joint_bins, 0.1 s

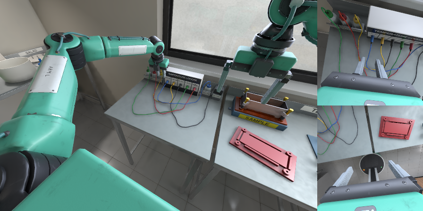R joints 110 24 -81 101 -68 103 -99, 499 -44 1207, 0 0 -100, 0 -100 0, 110. L joints 108 44 -114 77 95 -65 33, 764 354 1034, 34 -1 -94, 1 -100 1, 32. Torso joints 632. Camera 129 40 1428, 64 34 -69, 47 -89 0

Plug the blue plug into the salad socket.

done
